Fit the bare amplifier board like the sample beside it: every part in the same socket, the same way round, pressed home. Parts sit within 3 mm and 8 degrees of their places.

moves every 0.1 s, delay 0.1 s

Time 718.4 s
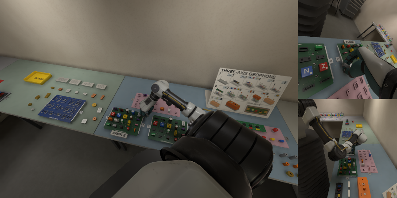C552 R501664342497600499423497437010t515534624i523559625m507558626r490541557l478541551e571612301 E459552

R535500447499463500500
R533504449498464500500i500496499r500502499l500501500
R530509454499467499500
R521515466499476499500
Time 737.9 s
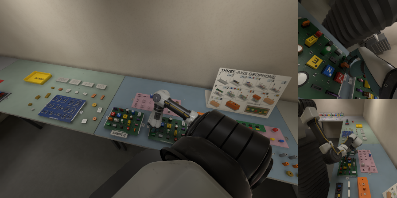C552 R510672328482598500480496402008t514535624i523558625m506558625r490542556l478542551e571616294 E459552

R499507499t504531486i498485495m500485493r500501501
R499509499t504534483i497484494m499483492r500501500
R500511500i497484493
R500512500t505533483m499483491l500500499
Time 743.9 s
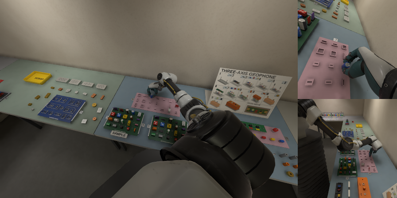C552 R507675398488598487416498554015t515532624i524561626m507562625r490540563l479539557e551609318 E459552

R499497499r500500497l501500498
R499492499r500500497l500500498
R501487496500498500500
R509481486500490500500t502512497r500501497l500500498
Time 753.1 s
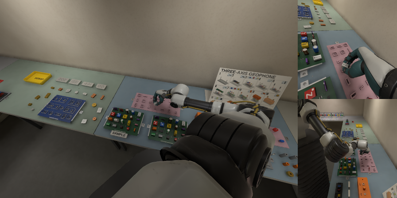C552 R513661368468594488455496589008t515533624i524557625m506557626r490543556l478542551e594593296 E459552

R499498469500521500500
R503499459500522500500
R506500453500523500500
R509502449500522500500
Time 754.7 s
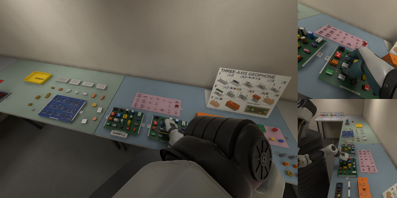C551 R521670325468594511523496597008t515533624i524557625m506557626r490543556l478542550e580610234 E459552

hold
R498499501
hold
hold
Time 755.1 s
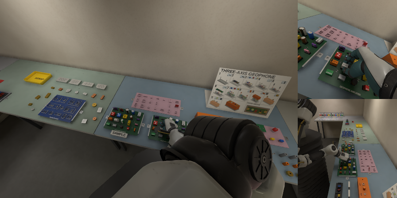C551 R521670326468594511523496597008t515533624i524557625m506557626r490543556l478542550e579610234 E459552

hold
R499500501
R499501502
R499501501
R499501500
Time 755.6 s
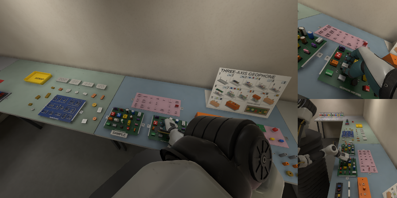C551 R521671326468594511523496597008t515533624i524557625m506557626r490543556l478542550e580610235 E459552

R499503500
R498504500
R499503499
R499503499
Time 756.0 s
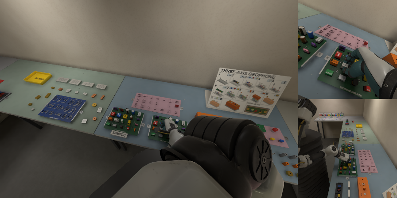C551 R521672326467594512523496597008t515533624i524557625m506557626r490543556l478542550e579610235 E459552

hold
R499502500
Rt500515495i498492497m500493496l500500501
R499505500t502526490i497487495m500487493r500500501
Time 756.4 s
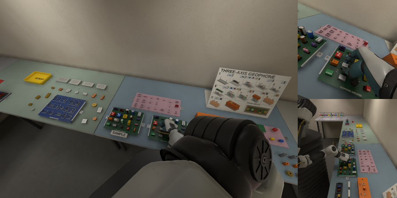C551 R521672326467594512523496597008t515533624i524557625m506556625r490543556l478542551e579610235 E459552

R499507499t503535484i496482493m499483491
R500509499t503535483i497482492
R500512499r500500499
R501513499
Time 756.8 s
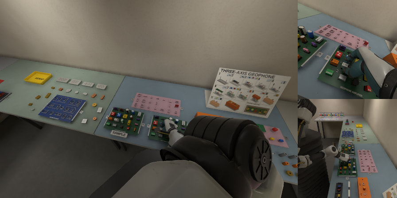C551 R521673327467594512523495597006t516534624i526556625m508556624r490543557l478542551e579611236 E459552

R501514499t503534483r500501499
R500513499
hold
hold
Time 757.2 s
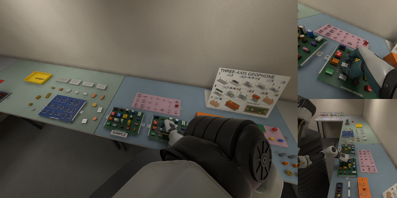C551 R521674327467594513523495597006t517534624i527555625m508555624r490543556l478542551e579611236 E459552

R503511499500500506500
R504511499502500512500
R503510499501500509500
R502510499499501502500
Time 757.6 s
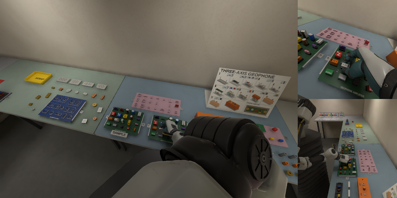C551 R522674327458589515522494597007t516533624i527555625m508555624r490544555l478542551e584607238 E459552

R499510500497502494500
R497510500495502488500
R495510500495501485500
R495510500495500485500
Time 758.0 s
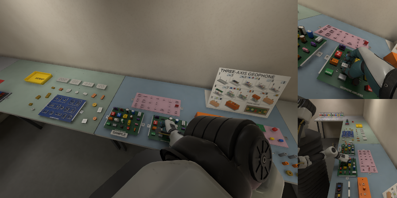C551 R521674327471595513523494597006t516533624i527554625m508555624r490544556l478542551e576612236 E459552

R496510500495500490500
R497511500497500497500
R500511499500500505500
R502512498502500511500
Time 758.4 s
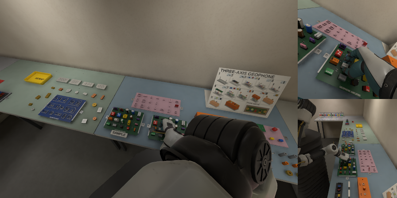C551 R521674327475596511522495597006t516533624i527554625m508555624r490544556l478542551e574614235 E459552

R502512498501500509500
hold
hold
hold
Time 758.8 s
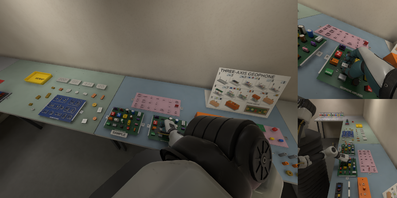C551 R521674327467594513522494597006t516533624i527555625m508555624r490544556l478542551e578611236 E459552

R499506500t504537481m496484491l501500499
R499501500t502529488i495487495m497488494
R498500500t500510497i498496498m498496498l501500500
Rt500499500i500501500m499501500l500500501
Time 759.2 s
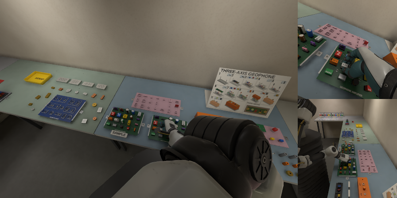C551 R521674326468594512523495597007t516532624i527555625m508555625r490544556l478542551e579611235 E459552

Rt500497500i501503500m501503500
Rt500496500i501504500m501505500
hold
Rt500499500
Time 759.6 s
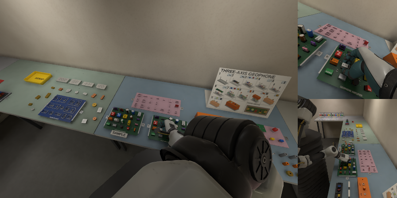C551 R521674326468594512523495597013t516529624i527558625m509556624r490544556l478542552e579611235 E459552

Rt500501500i500501500m501505501
R499500500
Rm501506501
R498499500
R498497500
R499494500m500504502
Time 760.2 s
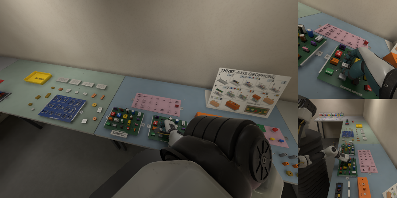C551 R521673326468594512523496597016t516529624i527560625m509561624r490544556l478542552e578611235 E459552

R499490500
R499487499t500501500i499502500m499501500r500500503l501498502
R498489499499500496500i498503500m498499500r500498506l500499503
R496493499498501491500t499501500i497502500m498499500r500496505l501498505
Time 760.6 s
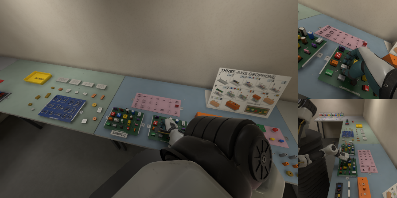C551 R521669326470595511523496597017t516530624i526561625m508563625r490543559l478540553e579610234 E459552

R495495500497501489500r500498505l500500503
R495495500497500490500m499500500r500500503l500500503
R497497500498500494500r500501503l500500502
Rr500500502
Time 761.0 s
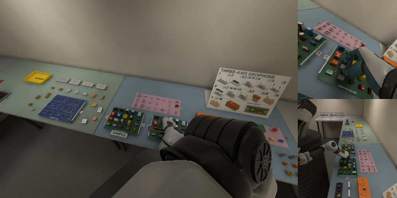C551 R521668325482598508523496597017t515530624i524562625m507563625r490541564l478540558e570616232 E459552

R499499500500500499500l501500501
Rt500504500i500496500m500495500r500499501l501499502
hold
Rt500504500i500496500m500495500
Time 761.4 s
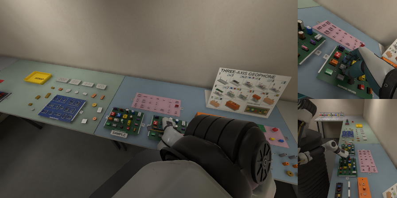C551 R521668325483598508523496597011t515533624i524559625m506559625r490540566l479539560e569616232 E459552

Rt500504500i499496500m500497500
Rt500502500i499499500m500499500
Rt501508498i499497499m500495498r500500499l500500499
Rt500502500i500499500m500499500r500501500
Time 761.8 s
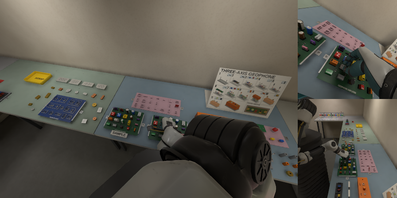C551 R521668325483598508523496597003t515538624i523556625m507556625r490540566l479539560e569616232 E459552

Rt500508497i500496499m499496498r500500499
Rt501515494i499492498m499493497r500500497l501500498
R499500500t500501500i500501500m500499500r500500501l501500500
R499502501t500498501i500501500r500501498l500501498
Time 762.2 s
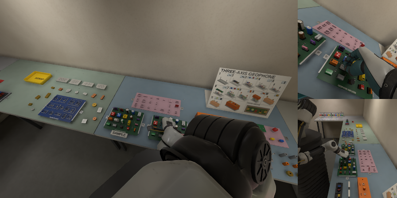C551 R521668325483598508523496597000t516545622i523553624m506552623r490540564l479539558e569616232 E459552

R498503501t499494503i500502501m500504502r500500502l500500501
R498504500m500503501
R499506499m500505502l500500502
R499510498t500499500l500500501
